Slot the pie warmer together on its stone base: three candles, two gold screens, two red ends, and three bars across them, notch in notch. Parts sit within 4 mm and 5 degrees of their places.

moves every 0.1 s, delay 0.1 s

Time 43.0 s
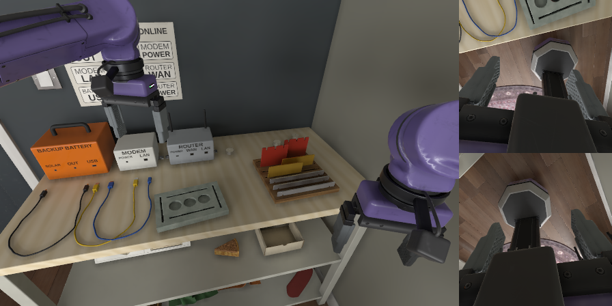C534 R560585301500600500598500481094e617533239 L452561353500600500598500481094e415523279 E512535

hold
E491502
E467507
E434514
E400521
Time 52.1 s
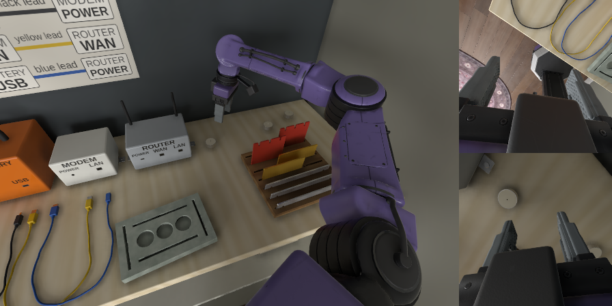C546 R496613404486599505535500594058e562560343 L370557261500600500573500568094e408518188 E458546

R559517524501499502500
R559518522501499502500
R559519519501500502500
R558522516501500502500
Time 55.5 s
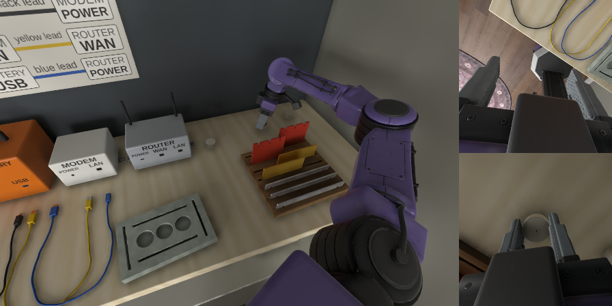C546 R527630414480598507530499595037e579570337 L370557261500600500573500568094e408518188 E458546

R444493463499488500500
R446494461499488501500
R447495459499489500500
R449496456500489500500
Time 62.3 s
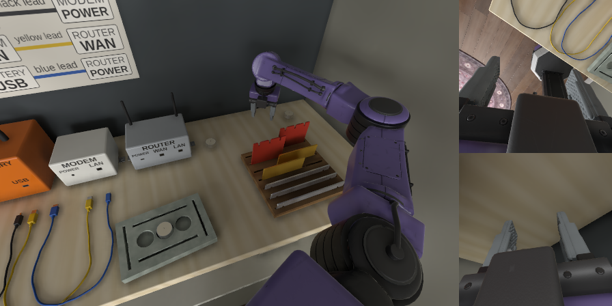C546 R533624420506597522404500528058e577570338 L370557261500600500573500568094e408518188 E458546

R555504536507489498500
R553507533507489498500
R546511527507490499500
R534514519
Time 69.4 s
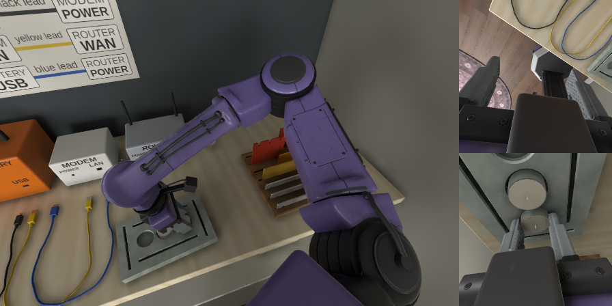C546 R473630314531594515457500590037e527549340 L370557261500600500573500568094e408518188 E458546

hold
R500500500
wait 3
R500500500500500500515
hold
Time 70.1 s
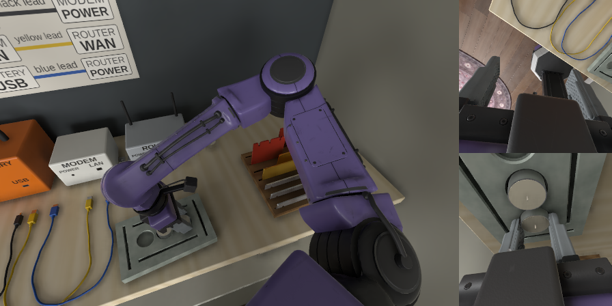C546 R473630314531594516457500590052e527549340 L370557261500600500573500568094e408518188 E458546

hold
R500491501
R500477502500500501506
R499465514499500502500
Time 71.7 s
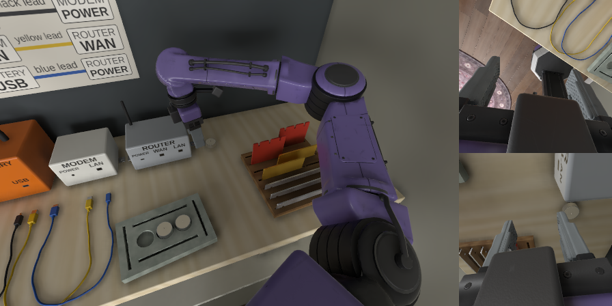C546 R477608371510599504457500590058e551555343 L370557261500600500573500568094e408518188 E458546

R516525554498500508500
R513540543499500507500
R510550531499500505500
R505549517
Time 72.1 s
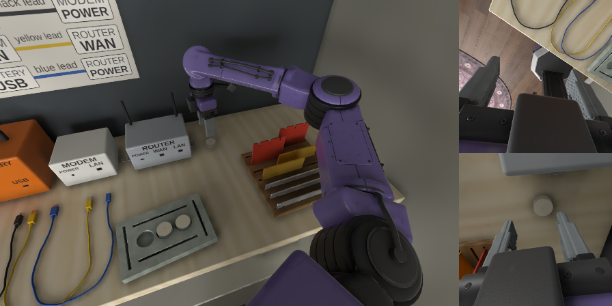C546 R482618390502600500457500590058e552562345 L370557261500600500573500568094e408518188 E458546

R502539508
R499524502
hold
hold
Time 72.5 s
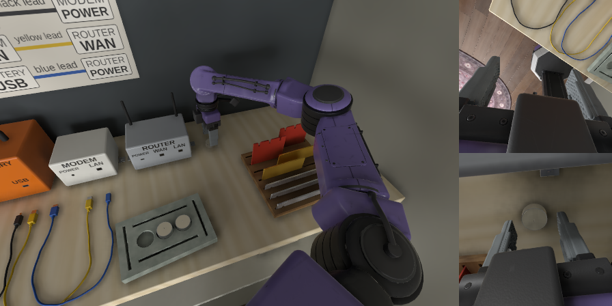C546 R483631393501600500457500590058e551567345 L370557261500600500573500568094e408518188 E458546

R500501499
hold
hold
hold
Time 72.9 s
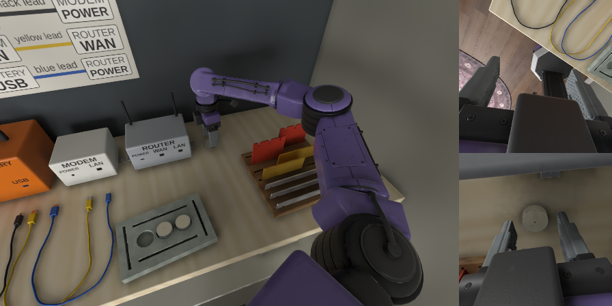C546 R483632393500600500457500590058e551567345 L370557261500600500573500568094e408518188 E458546

R500504499500501501500
R501507499
R501511499e503507500
R501510500
R500507500
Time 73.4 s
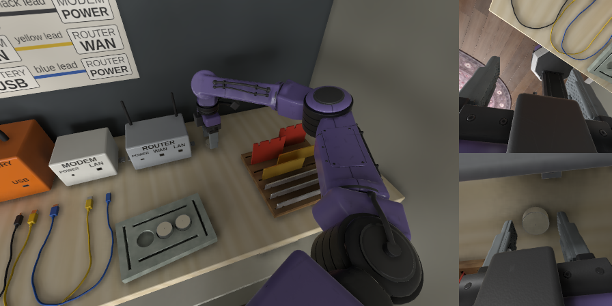C546 R483634393500600500458500591058e552568346 L370557261500600500573500568094e408518188 E458546

hold
hold
R500500500500500500475
hold
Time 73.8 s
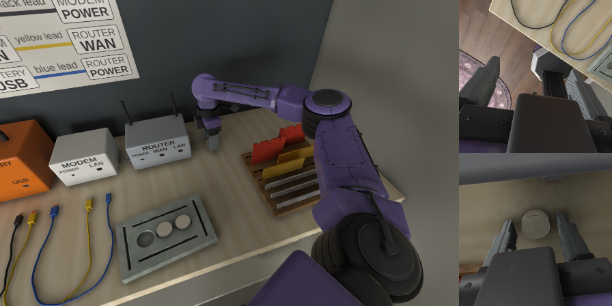C546 R483636393500600500458500591058e552569346 L370557261500600500573500568094e408518188 E458546

R500500500
hold
hold
R500500500500500500495
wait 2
R500485499
R499470498
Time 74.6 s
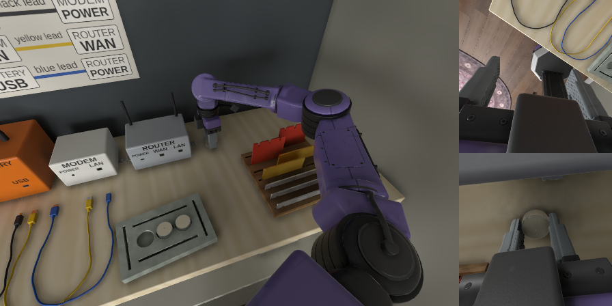C546 R483636393500600500458500591037e552569346 L370557261500600500573500568094e408518188 E458546

R496453495
R492446490e498482498
R484445481
R478450473
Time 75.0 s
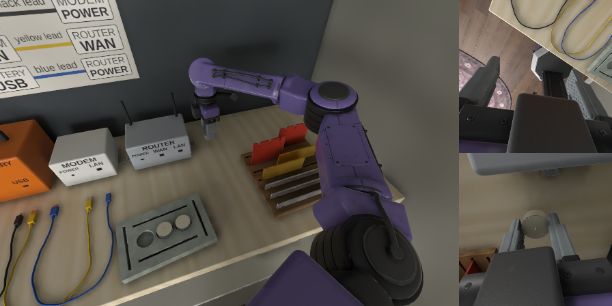C546 R482622391499600500458499591037e552564345 L370557261500600500573500568094e408518188 E458546

R471462464
R468475456
R466490450e486490499
R467500447e488494499
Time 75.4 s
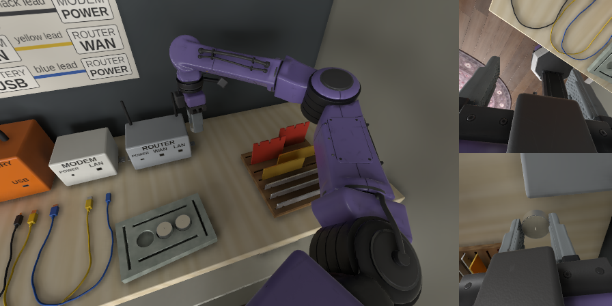C546 R471606377500600501458499591037e548556344 L370557261500600500573500568094e408518188 E458546

R469506446499499500500e486497500
R471508445e485495499
R474509443e484496499
R477510442
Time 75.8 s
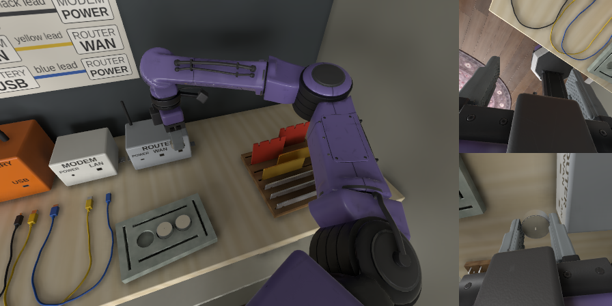C546 R462608360500600500457500590037e544555343 L370557261500600500573500568094e408518188 E458546

R480509441
R482509441
R485510440e481493496
R488511439e479496496
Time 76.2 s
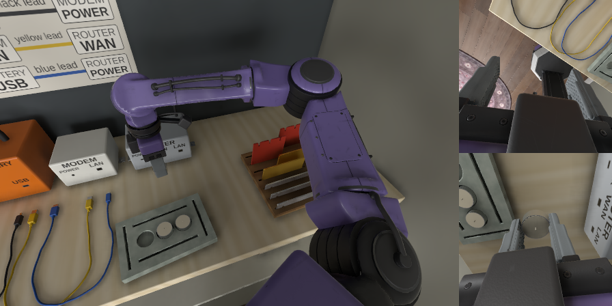C546 R454611338500600500457500590037e538552342 L370557261500600500573500568094e408518188 E458546

R490514439e479497496
R493517440e477498495
R495524446e477501496
R498529453500499500500e479505497
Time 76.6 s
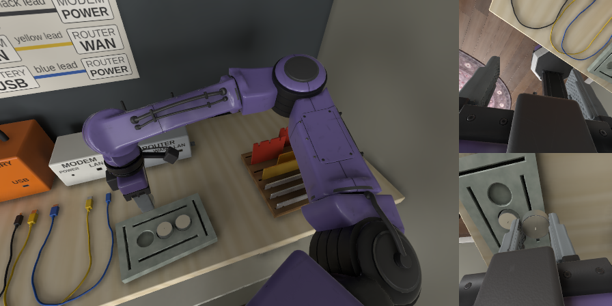C546 R451616316500600500457500590037e530550341 L370557261500600500573500568094e408518188 E458546

R499529469e482508498
R500525483e489510500
R500516494
hold
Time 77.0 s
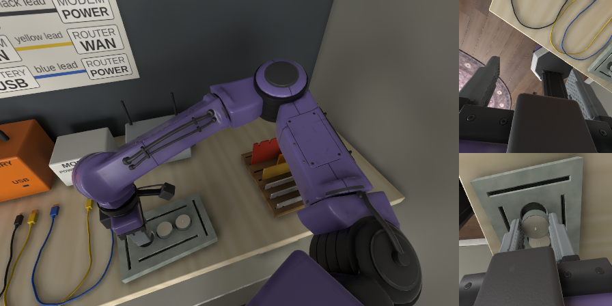C546 R450626303500600501456500590037e523552340 L370557261500600500573500568094e408518188 E458546

hold
hold
hold
R500501501
R500502501
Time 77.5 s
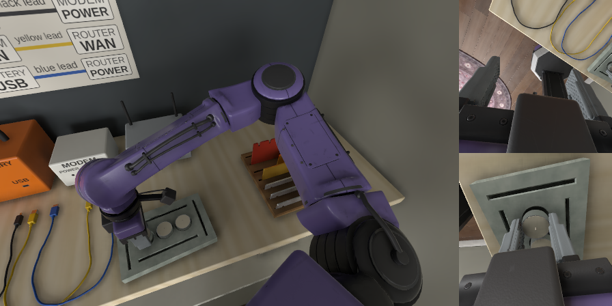C546 R450628303500600500456500590037e523553340 L370557261500600500573500568094e408518188 E458546

R500504501499501500500
R500506501
R500507501
R500507500
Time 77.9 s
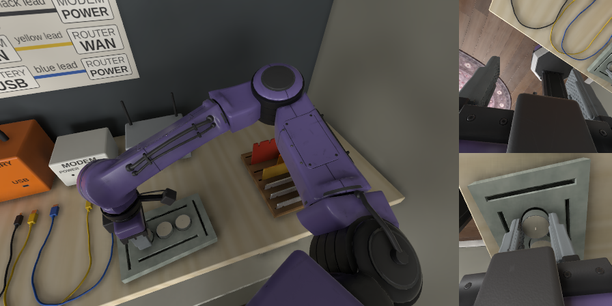C546 R450629303500600500457500590037e523554340 L370557261500600500573500568094e408518188 E458546

R500505500
hold
hold
R501501500500500500515
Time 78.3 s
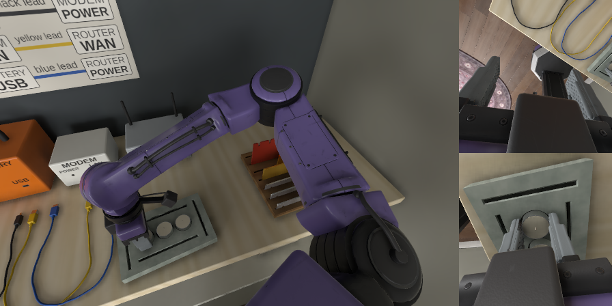C546 R450631303500600500457500590037e522555340 L370557261500600500573500568094e408518188 E458546

hold
hold
hold
R500498500
R500487500
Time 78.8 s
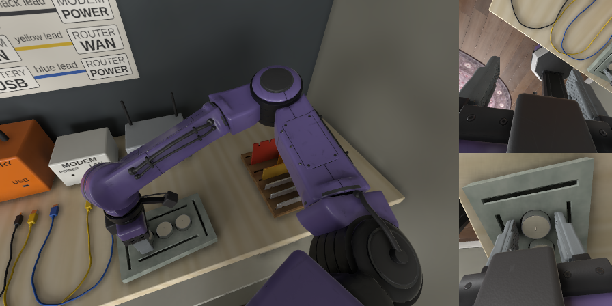C546 R450632303500600500457500590052e523555340 L370557261500600500573500568094e408518188 E458546

R500473500
R500455500e507479495
R500443499e509475493
R500437499e509473491
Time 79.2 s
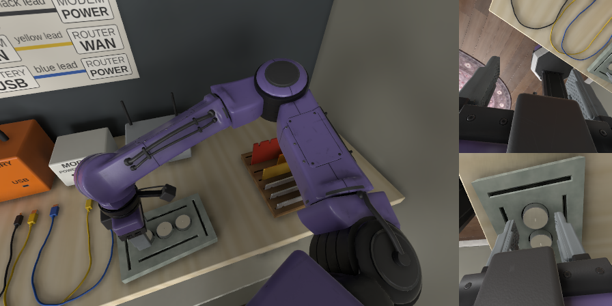C546 R450623303500600500457500590052e524551339 L370557261500600500573500568094e408518188 E458546

R500439500e508472489
R500450500e506476490
R500463500e503483492
R500479499
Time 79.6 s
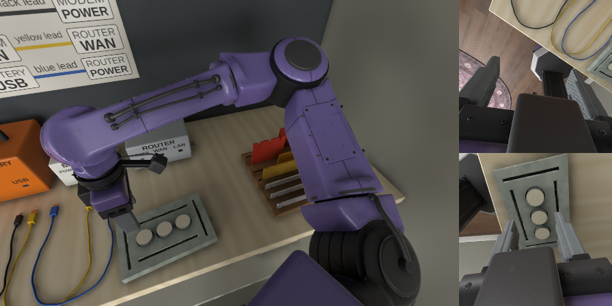C546 R450602303499600500457500590052e528541336 L370557261500600500573500568094e408518188 E458546

hold
R500498500
hold
hold
hold
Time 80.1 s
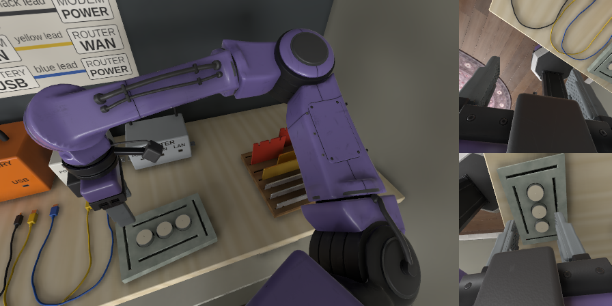C546 R450596303500600500457500590052e528539335 L370557261500600500573500568094e408518188 E458546

B492500502
B478500505
B462500508
B451500510
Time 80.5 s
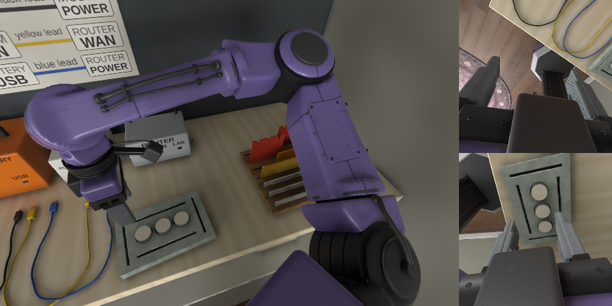C546 R451597302501600499457501590052e529538334 L370558261501600499573500568094e408518188 E458546

B444499512
B445499513
B451499510
B464500506
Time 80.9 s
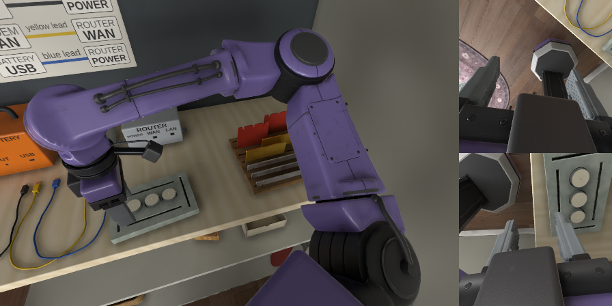C546 R450596303500600500457500590052e526539338 L370557262500600500573500568094e406518191 E458546

B480500503
hold
hold
hold
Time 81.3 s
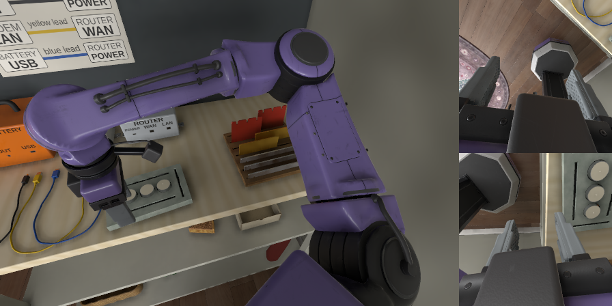C546 R450596303500600500457500590052e527539335 L370557261500600500573500568094e408518188 E458546

hold
hold
hold
hold
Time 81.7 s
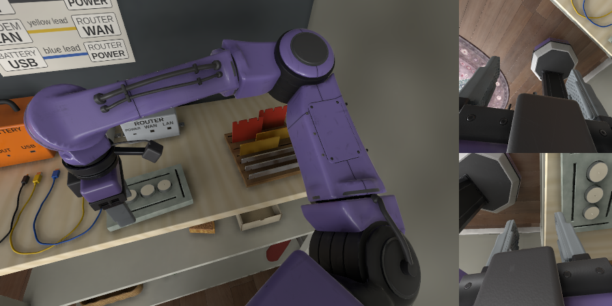C546 R450596303500600500457500590052e528539335 L370557261500600500573500568094e408518189 E458546

hold
hold
hold
hold
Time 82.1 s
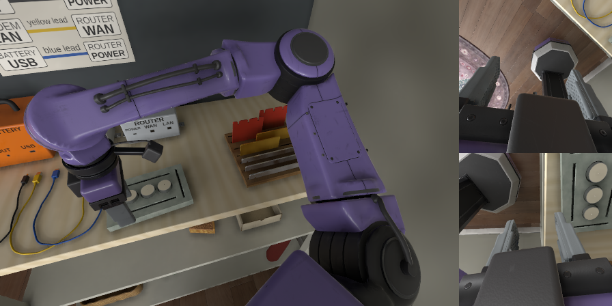C546 R450596303500600500457500590052e528539335 L370557261500600500573500568094e408518188 E458546

R500502500 L500502500
R500510500e500509500 L500510500e500509500
R500519500e500518500 L500519500e500518500
R500527500e500526500 L500527500e500526499
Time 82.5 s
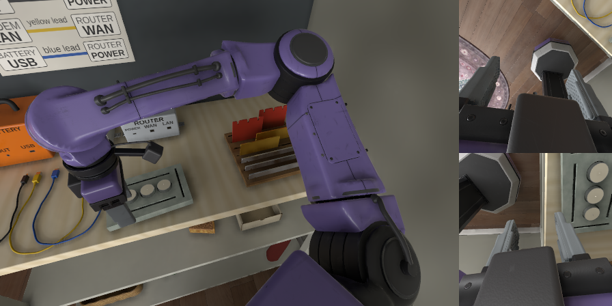C546 R450597303500600500457500590052e528539335 L370558261500600500573500568094e408518188 E458546

R500530500e500528501 L500530500e499527499
R500529500e500527501 L500529500e499527499
R500526500e500526500 L500526500e500526500
R500521500e500524499 L500521500e501525501
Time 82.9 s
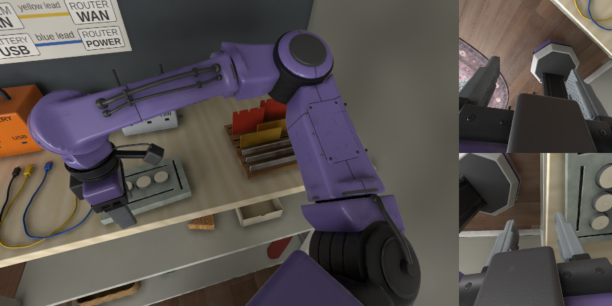C546 R450598303500600500457500590052e528538335 L370559261500600500573500568094e408517188 E458546

R500514500e501519499 L500514500e502520502
hold
hold
hold
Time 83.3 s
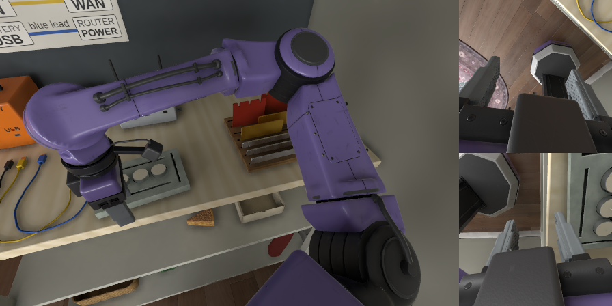C546 R450596303500600500457500590052e528538335 L370557261500600500573500568094e408518188 E458546

hold
L500501500
R500501500
R506501505500500500466
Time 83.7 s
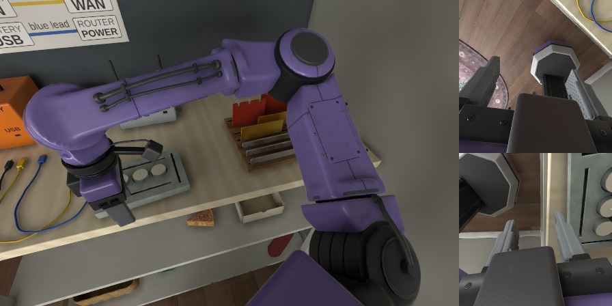C546 R450596303500600500457500590052e528539335 L370557261500600500573500568094e408518188 E458546

R516500515500501500500
R529500527
R538499537500502500500e546511511
R544500542e552516511
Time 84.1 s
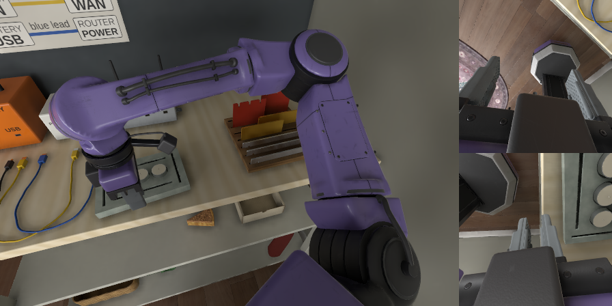C546 R457596309500600500458500591018e534539337 L370557261500600500573500568094e408518188 E458546

R546499544500502500500e552518507
R546500544500502499500e553520504
R546499544
R546500545500502499500
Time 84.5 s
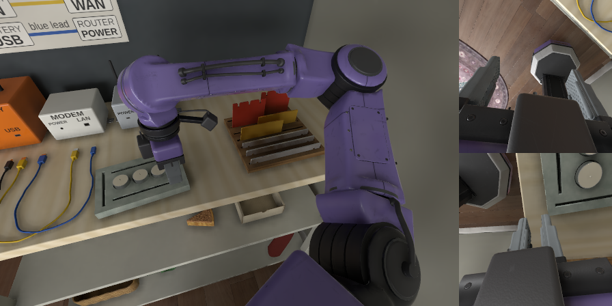C546 R473596325499600499460500592018e553546340 L370557261500600500573500568094e408518188 E458546

R546500545
R546500545501502499500
R546500544501502499500
R547499544501502499500
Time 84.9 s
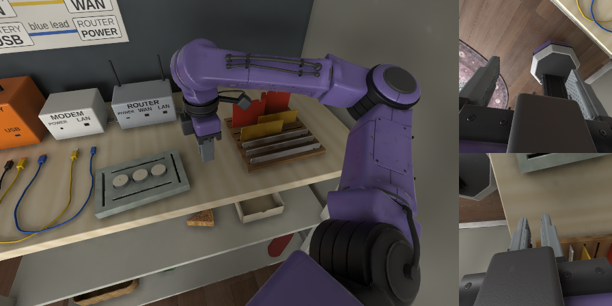C546 R489596341499600499462500593018e570553338 L370557261500600500573500568094e408518188 E458546

R547499545500502499500
R546499545500502499500
R546500545500502499500
R546500545501502499500
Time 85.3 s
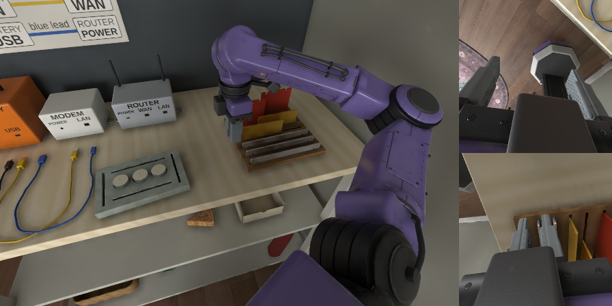C546 R505596358499600499464501593018e582561334 L370557261500600500573500568094e408518188 E458546

R546501545501502499500
R546504544501502499500
R544507543
R537511536501502499500
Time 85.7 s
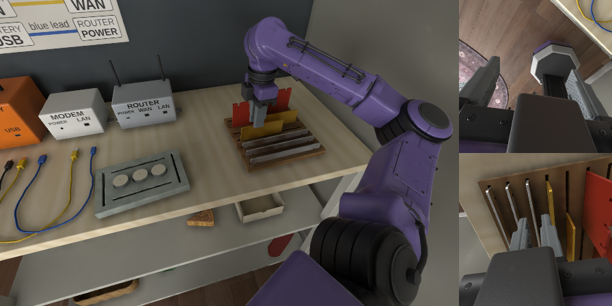C546 R523597376500600499467500594018e589568330 L370557261500600500573500568094e408518188 E458546

R526514525
R514513513
R506508506
hold
